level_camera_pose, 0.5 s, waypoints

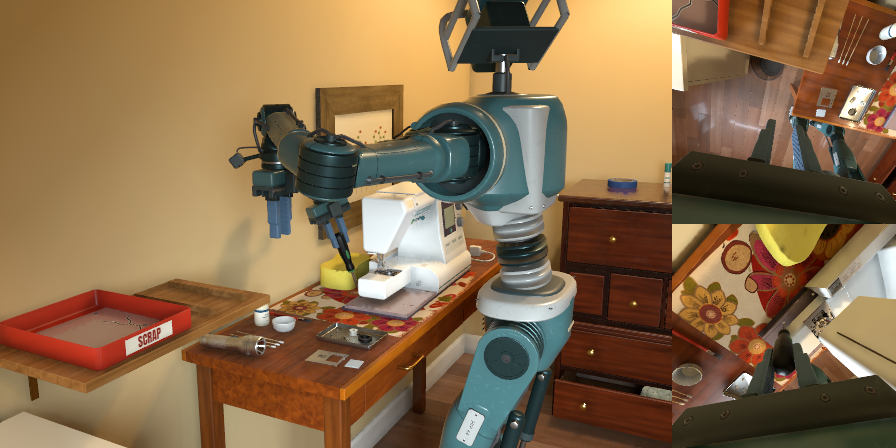R 5 439 1815, 33 95 2, 81 -29 51, 25. L -112 287 1286, 0 100 1, 48 0 88, 24. Base. Camera 1382, 0 21 98, 100 2 0
R501610704533595502581471551025 L472572571500600501548500588024 B500500500

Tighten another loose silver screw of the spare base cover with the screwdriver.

R502610704532595502580474446000 L472572572500600501548500588025 B499500500
